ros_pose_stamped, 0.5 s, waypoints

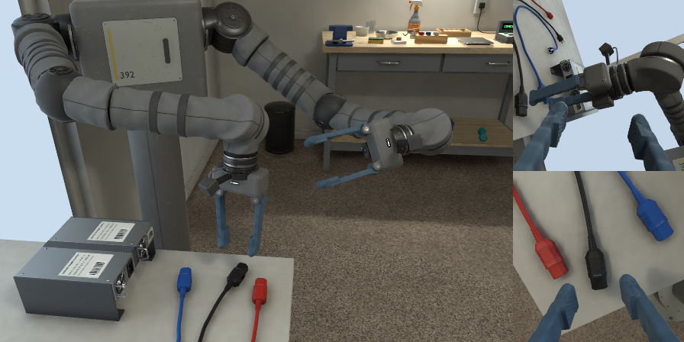R 563 110 78, 7 -8 -99, -66 -75 1, 48. L 557 281 226, -3 -99 -13, -55 -10 83, 69. Camera 1219 -54 578, -85 27 -45, 31 95 -2
right_pose: {position: {x: 0.5626, y: 0.1105, z: 0.0776}, orientation: {x: 0.933, y: -0.355, z: 0.048, w: 0.022}}
right_gripper: {position: 0.0483}
left_pose: {position: {x: 0.5568, y: 0.2808, z: 0.2262}, orientation: {x: 0.718, y: -0.223, z: 0.180, w: 0.634}}
left_gripper: {position: 0.0694}

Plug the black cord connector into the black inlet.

right_pose: {position: {x: 0.5672, y: 0.1075, z: 0.0178}, orientation: {x: 0.934, y: -0.353, z: 0.048, w: 0.016}}
right_gripper: {position: 0.0423}
left_pose: {position: {x: 0.5576, y: 0.2813, z: 0.2262}, orientation: {x: 0.719, y: -0.224, z: 0.180, w: 0.633}}
